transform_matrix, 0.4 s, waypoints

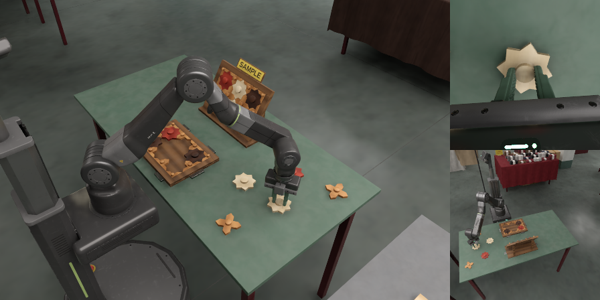R 515 -375 23, 0 0 -100, 50 -87 0, 27. Base. Camera -176 -945 1061, 46 58 -67, 79 -62 0
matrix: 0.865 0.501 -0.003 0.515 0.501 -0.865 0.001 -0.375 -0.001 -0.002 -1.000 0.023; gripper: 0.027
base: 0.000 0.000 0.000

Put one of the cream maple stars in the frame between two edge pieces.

matrix: 0.870 0.494 0.003 0.510 0.494 -0.870 -0.002 -0.359 0.001 0.004 -1.000 0.063; gripper: 0.000
